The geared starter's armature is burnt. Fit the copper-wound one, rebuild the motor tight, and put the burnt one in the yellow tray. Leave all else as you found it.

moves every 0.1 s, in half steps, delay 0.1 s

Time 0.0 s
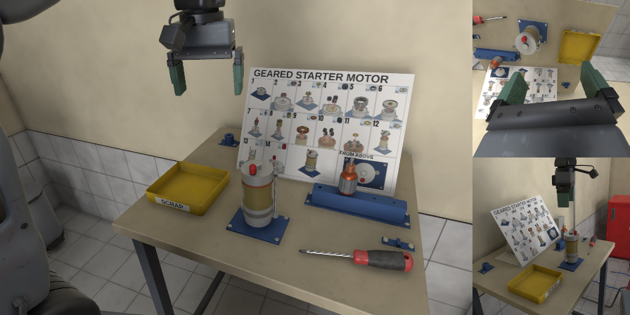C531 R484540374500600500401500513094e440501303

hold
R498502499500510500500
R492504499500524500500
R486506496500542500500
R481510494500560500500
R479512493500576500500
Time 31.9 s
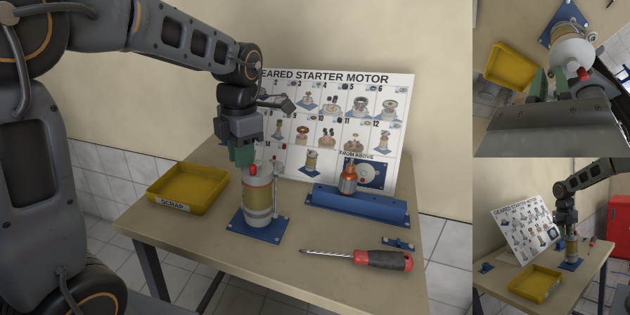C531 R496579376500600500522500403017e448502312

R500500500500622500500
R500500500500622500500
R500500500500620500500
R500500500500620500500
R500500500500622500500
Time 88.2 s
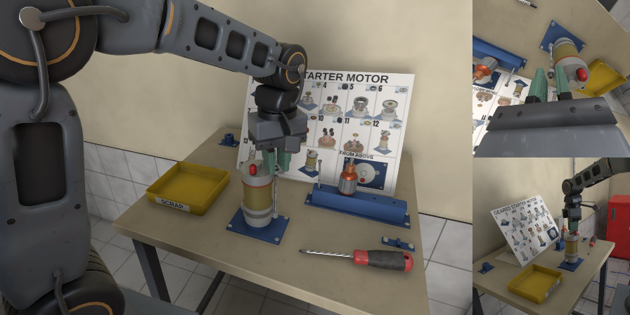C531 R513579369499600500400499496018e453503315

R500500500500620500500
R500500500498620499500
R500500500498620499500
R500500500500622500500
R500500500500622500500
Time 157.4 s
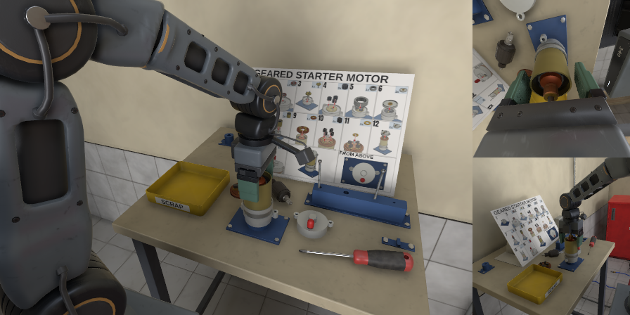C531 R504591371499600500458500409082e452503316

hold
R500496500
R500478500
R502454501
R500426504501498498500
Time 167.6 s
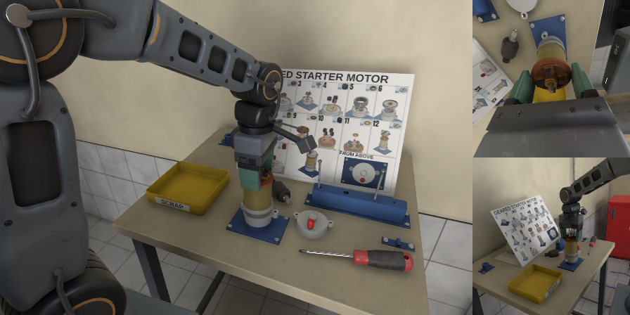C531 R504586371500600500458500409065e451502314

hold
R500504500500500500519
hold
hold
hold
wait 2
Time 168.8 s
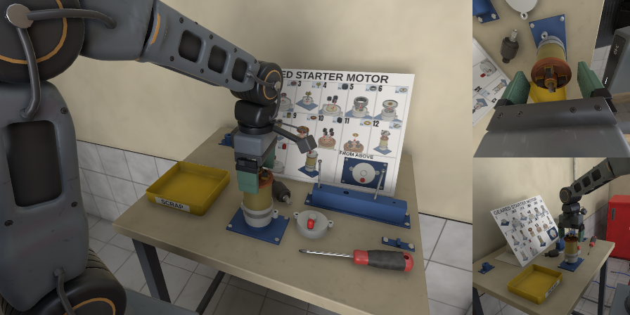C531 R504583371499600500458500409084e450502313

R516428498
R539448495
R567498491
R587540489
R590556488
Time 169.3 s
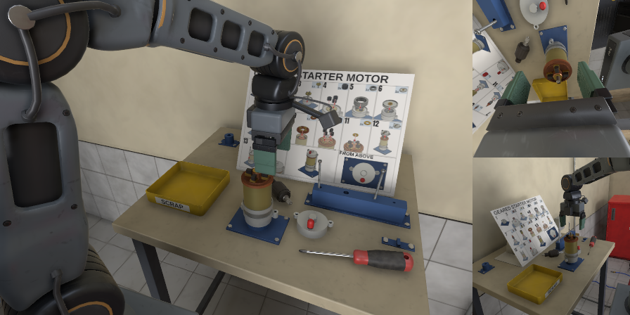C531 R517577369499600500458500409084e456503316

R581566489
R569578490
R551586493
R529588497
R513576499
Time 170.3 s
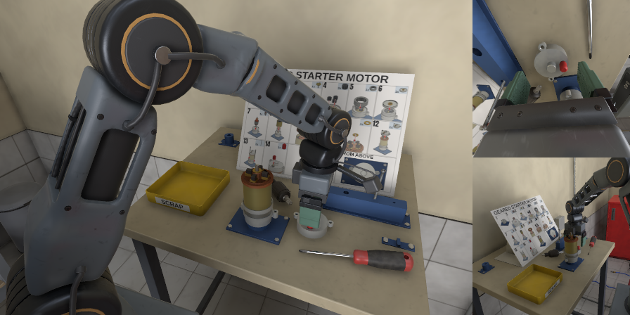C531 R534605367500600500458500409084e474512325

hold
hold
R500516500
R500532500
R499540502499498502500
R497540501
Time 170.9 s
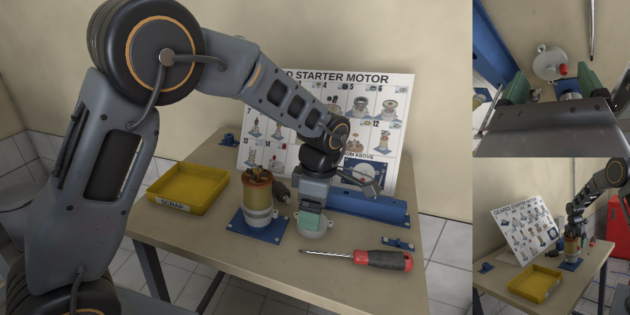C531 R533610367499600500458500409084e476513327

R500536500
R500526500
R500514500
hold
R500500500
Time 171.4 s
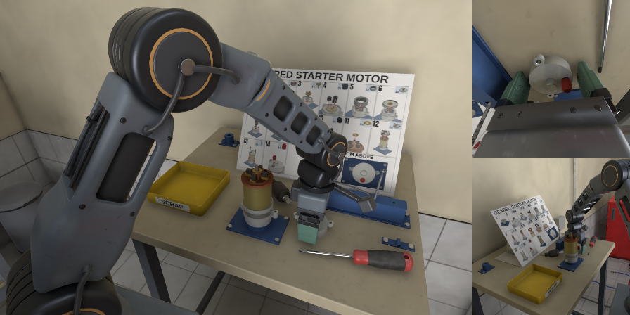C531 R533617367499600500459499409084e478515329

hold
R500500500501500498460
R500500500500500500460
R500500500500500500460
hold
hold
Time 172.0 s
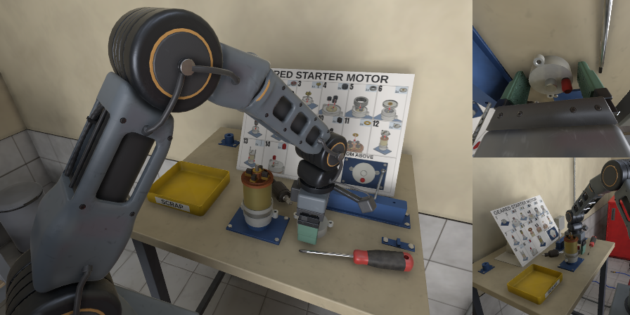C531 R533617367499600500459500409079e478515329

R500500500500500500460
R500500500500500500460
R500500500500500500490
R500496500500500500490
R500482500500500500490
R500462500
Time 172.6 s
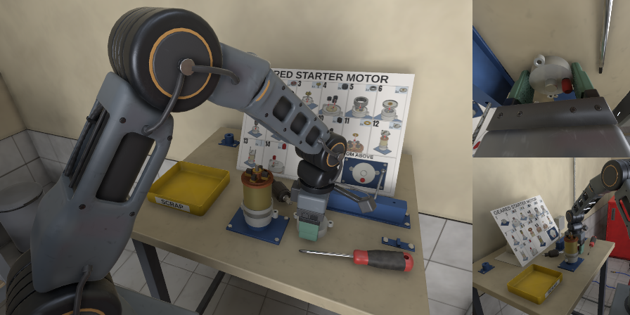C531 R533616367499600500459500409066e477515328

R500440500
R500424500
R500414500
R501410498
R500410500
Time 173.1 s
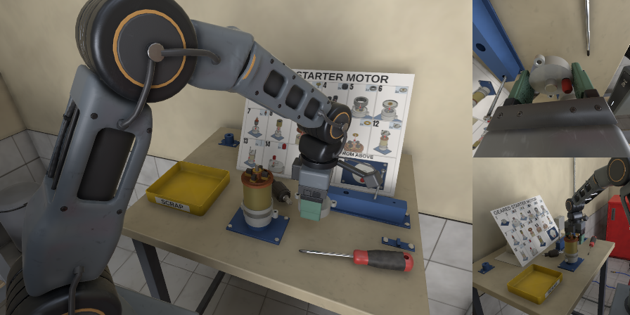C531 R533598367500600500459500409066e470509323

R496410500
R483414504
R465422505
R445438507
R426456510
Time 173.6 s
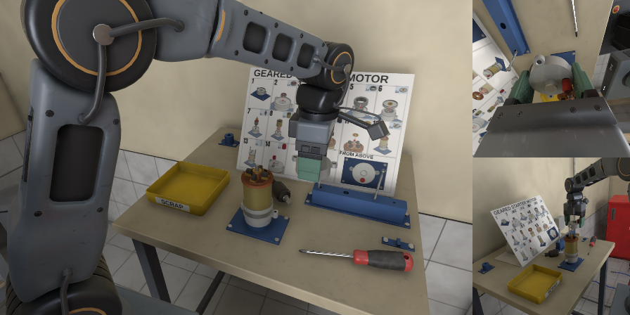C531 R528575367500600500459500409066e460505318

R417474512
R415486512499502502500
R424498509
R438510508
R464520504500500500500
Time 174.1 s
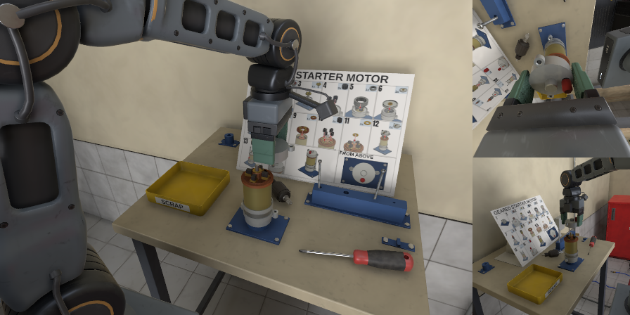C531 R507571370499600500458500409066e448502311

R487522501
R499514502
hold
R500500500
hold
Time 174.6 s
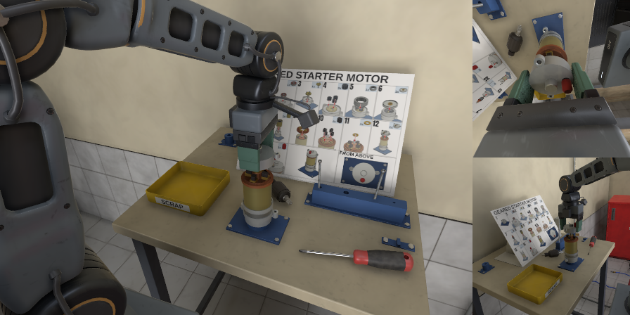C531 R504574371499600500458500409066e448502311

hold
hold
R499508502
R499516502
R499522502
R500522500
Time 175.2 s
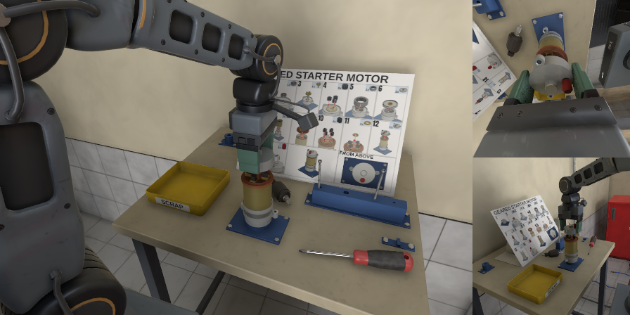C531 R504576371499600500458500409066e449502312

R500522500
R500520500
R500512500
hold
hold
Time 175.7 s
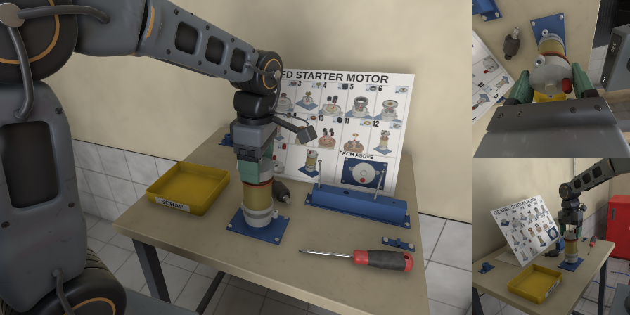C531 R504581371499600500458500409066e450502313

R500504500
R500510500
R500512500
R500510500
hold
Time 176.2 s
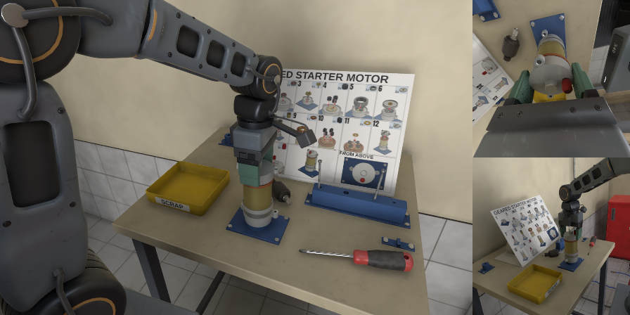C531 R504583371499600500458500409066e450502313

hold
R500502500500500500516
hold
hold
hold
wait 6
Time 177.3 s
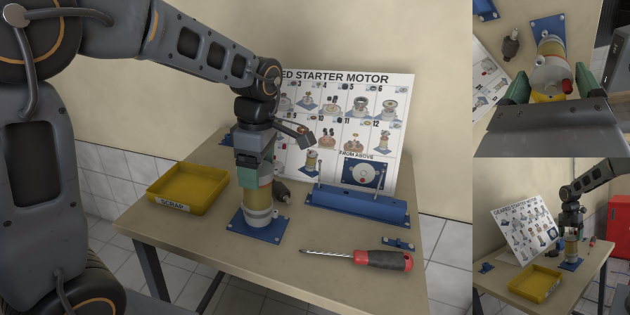C531 R504584371499600500458500409082e450502313

R500496500
R500478500
R504454500
R519432501500502500500
R542428503
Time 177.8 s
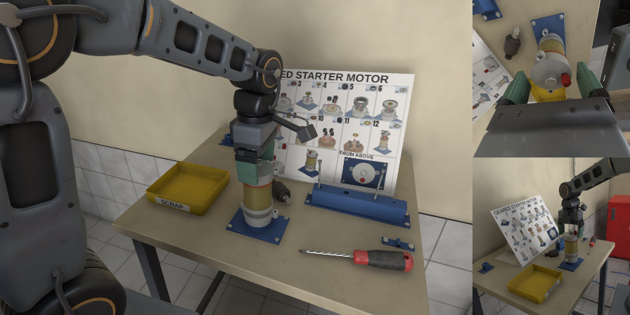C531 R505577371500600500458500409082e449502312

R574458505500502500500
R598494509500504500500
R611518510
R609526509498504499500
R609530509500506500500
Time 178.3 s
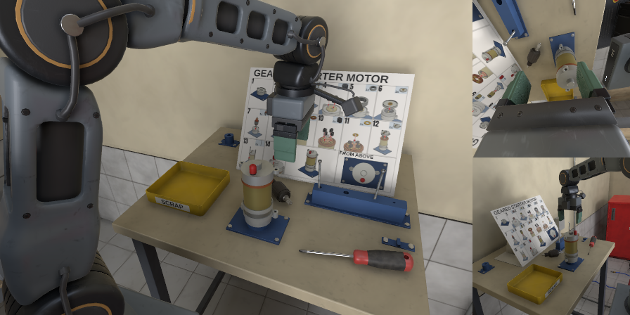C531 R527571373499600500455500410082e465507322

R611530510
R610530507501504498500
R607530508499504497500
R603528509498504499500
R595526507500504500500
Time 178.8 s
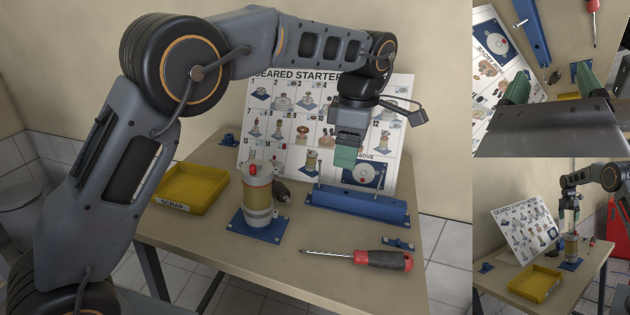C531 R556579375499600500452499412082e487523332

R571520506
R546514504501502498500
R523506503
hold
hold
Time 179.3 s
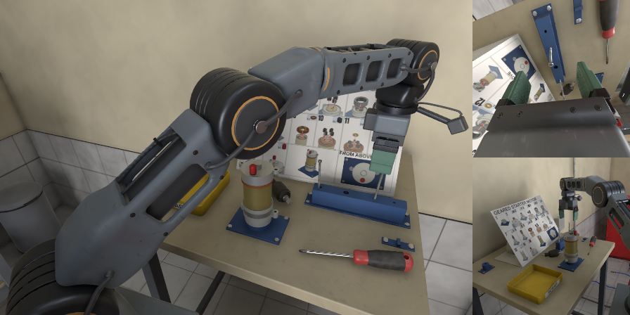C531 R570582377499600500450499413082e497535335

R500500500
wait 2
R501504498502500501460
R501508498504500502460
R503510499503500503460
R503510499
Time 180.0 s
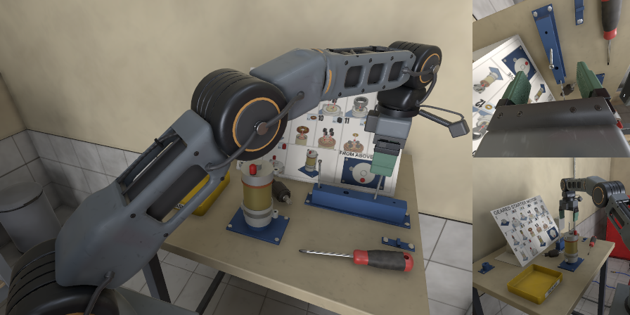C531 R570584376498600502450500413076e497535334

R503510497503500503460
R502510496504500502460
R501510498502500501463
R500510500502500501500
R500510500501500503500
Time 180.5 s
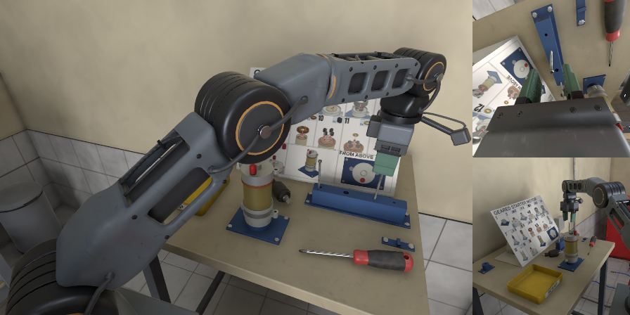C531 R571586376496600504450501413031e498535334

R501510498
R500510500
R500510500
hold
hold
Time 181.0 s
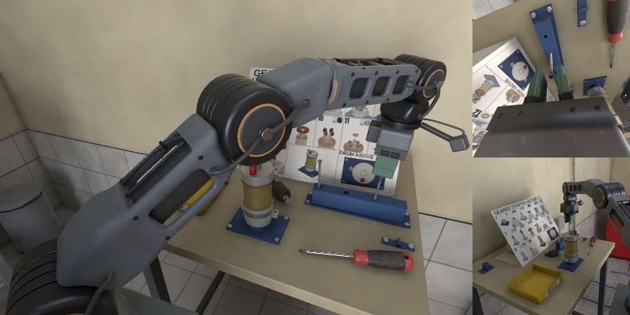C531 R571589376495600504450501413021e498536334

R500500500
hold
R500500500500500500480
hold
hold
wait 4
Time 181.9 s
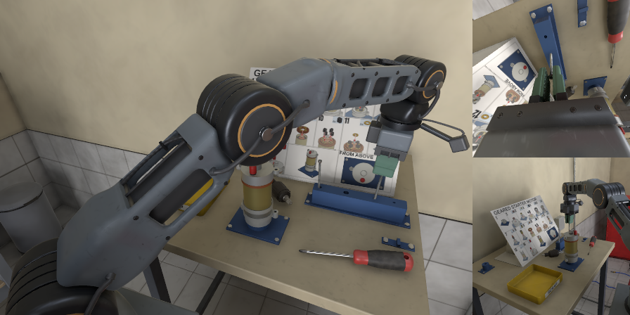C531 R571589376495600504450501413008e498536334

hold
R500496500
R500480500
R500458500
R496436498
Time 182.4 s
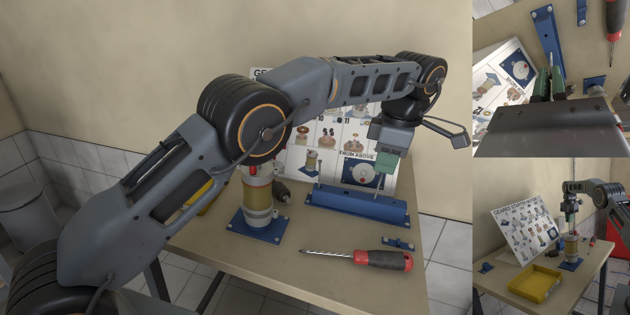C531 R571584376496600504450501413008e498536334

R486422498
R458428495
R431440493
R415448490499500497500
R413452489
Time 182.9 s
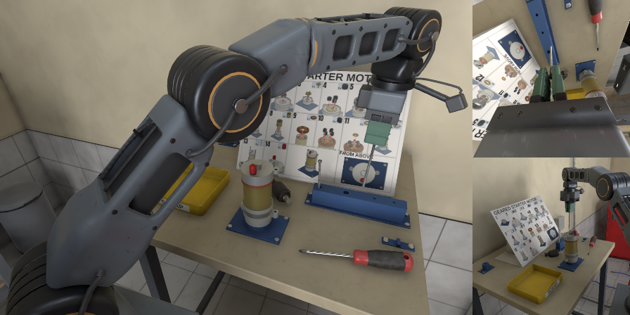C531 R558567374497600504450502413008e486522330

R415454490498500499500
R416454488496500498500
R415454490
R415454490
R415454490497500501500
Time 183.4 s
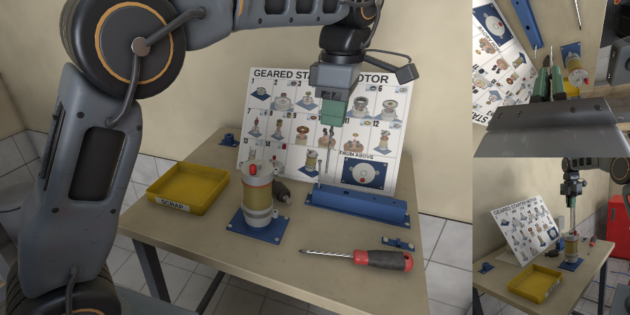C531 R535555371499600502450501413008e466508321

R415454490
R421456493498500499500
R431462493
R448470493498500499500
R467480497
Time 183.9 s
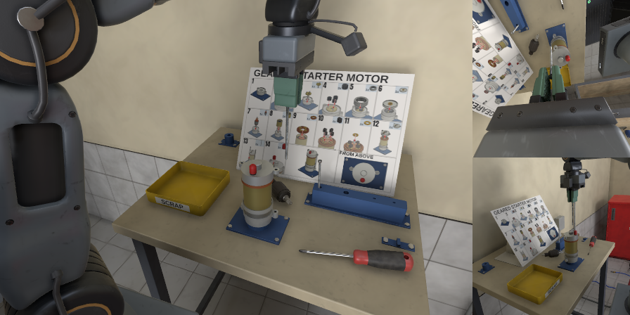C531 R515544369500600500450500413008e452502313

R483490499
hold
hold
hold
hold
R500516500
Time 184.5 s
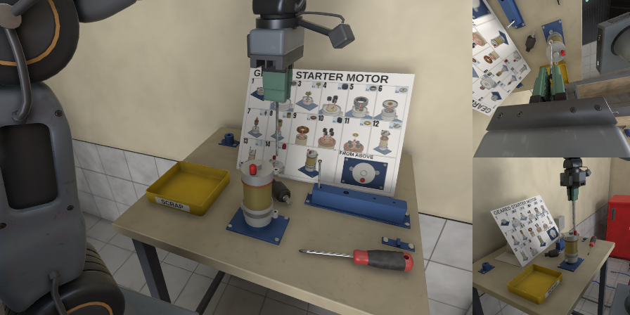C531 R513543369499600500450500413008e451502312

R499530502499500502500
R499534502501500503500
R499530502
R498524499
R500518500
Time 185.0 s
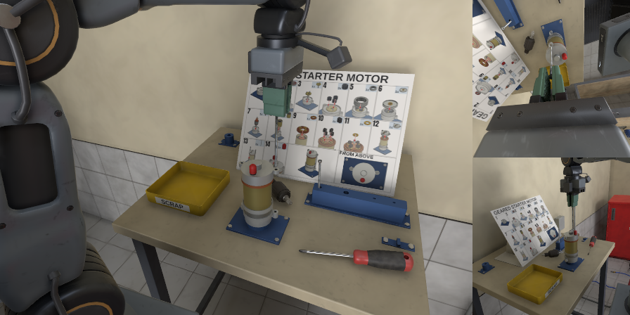C531 R513551369498600501450500413008e451502312

hold
hold
hold
R500520500
R500544500
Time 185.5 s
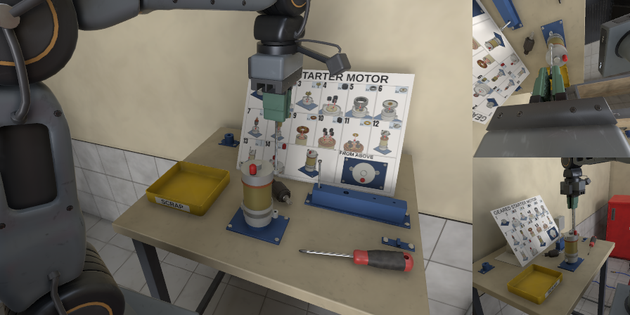C531 R513553369498600501450500413008e451502312

R500558500
R500564500
R500568500
R501566498
R501554498
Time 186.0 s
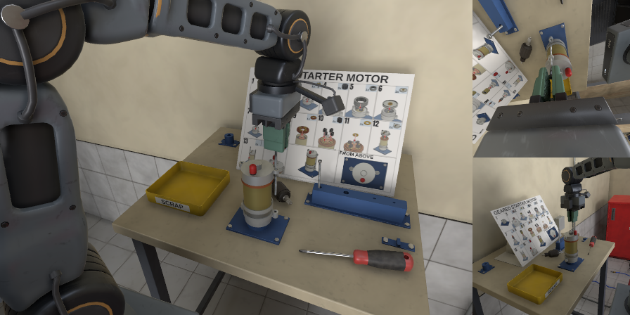C531 R513571369498600500450500413008e452502313

R500538500
R500518500
R500506500
hold
hold
hold
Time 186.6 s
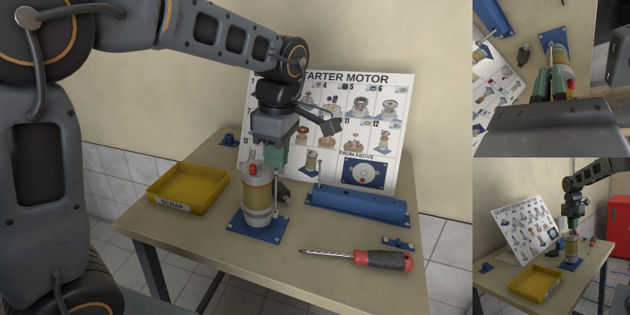C531 R513576369498600501450500413008e453503314

R500502500
R502508501
R503510499
R501510498
R500510500
R500510500
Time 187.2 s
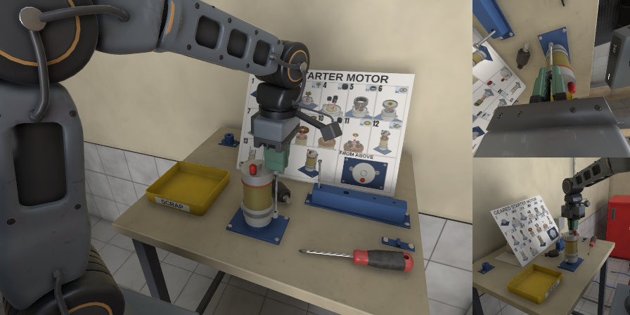C531 R513578369498600501450500413008e454503315

R500506500
hold
hold
R500502500498548499500
R500502500498596499500
R500502500498616499500
